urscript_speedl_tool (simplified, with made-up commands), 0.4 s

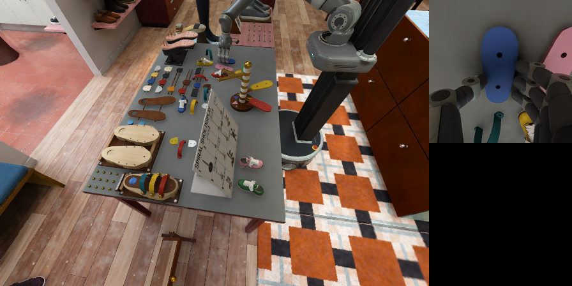R 72 828 1352, -1 100 1, -27 1 -96, 44, tips 0 -35 176, 30 33 178, 0 33 178, -30 33 178. Base. Camera 858, -1 84 55, 100 1 0

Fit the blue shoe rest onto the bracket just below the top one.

speedl(in_tool([0.000, 0.000, 0.000, 0.00, 0.00, 0.00]), a=5)
rq_move(223)
set_thumb([0.000, 0.020, -0.003])
set_index([0.000, -0.015, -0.003])
set_middle([0.000, -0.014, -0.002])
set_ring([0.000, -0.013, -0.002])
set_base([0.000, 0.000, 0.000])
